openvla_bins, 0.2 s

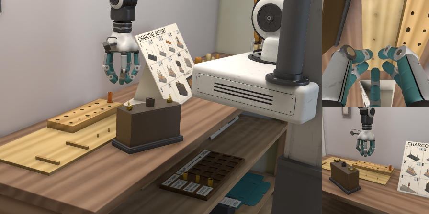R -128 -91 1699, -5 96 29, -22 -29 93, 27, tips 0 -21 147, 21 -7 147, 13 18 146, -13 17 147, -20 -7 147. Base. Camera 580, 6 -96 -29

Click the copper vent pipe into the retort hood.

118 121 164 127 134 130 44 128 128 128 128 128 128 128 128 128 128 128 128 128 128 128 128 128 128
